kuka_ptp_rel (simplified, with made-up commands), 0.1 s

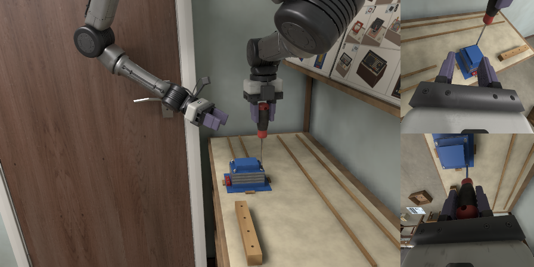R joints 48 4 -99 86 48 -78 1, 338 85 232, 0 0 -100, 100 -1 0, 33. L joints -35 25 -14 97 -43 19 49, 242 215 185, 75 -55 -36, -59 -81 0, 45. Torso joints 691. Base. Camera 70 -701 489, 11 93 -34, 99 -14 -5

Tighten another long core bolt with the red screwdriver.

R: PTP_REL {A1 -2.21, A2 0.17, A3 2.95, A4 -0.08, A5 -1.89, A6 -1.85, A7 10.37}
R: GRIP(0.0)
